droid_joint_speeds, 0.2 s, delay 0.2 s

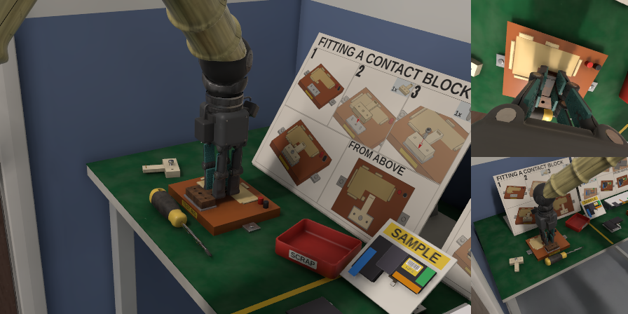R joints 144 7 15 97 -19 -50 39, 772 -156 44, 0 0 -100, -33 -95 0, 18. Torso joints 408. Base. Camera 48 -749 529, 72 56 -42, 63 -78 4

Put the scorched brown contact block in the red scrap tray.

[0.03, 0.00, 0.01, 0.00, 0.01, -0.04, 0.00, 1.00, 0.000, 0.000, 0.000, 0.00]
